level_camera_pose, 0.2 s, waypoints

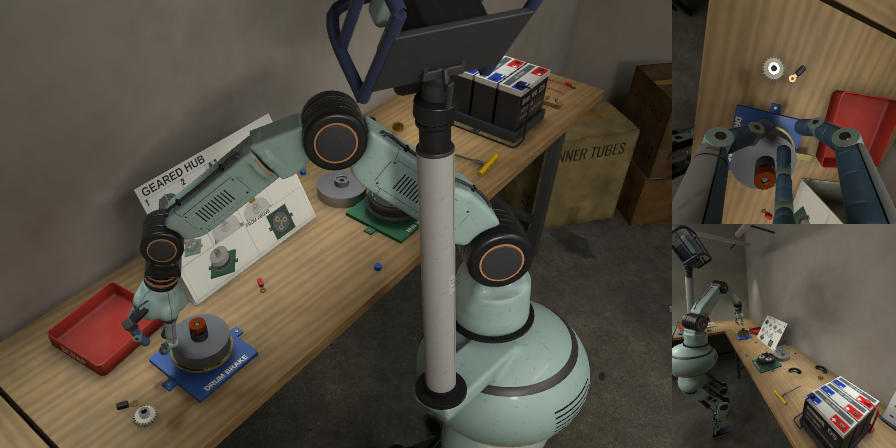R -351 993 865, -19 98 -6, -59 -6 81, 30, tips 0 -23 147, 20 11 146, -20 11 147. Base. Camera 1133, -1 63 77, 100 1 0
R412748466481598494441494581030t500500500i500500500m500500500 B500500500

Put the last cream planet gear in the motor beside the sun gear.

R408753456490599495439498579030t500501499
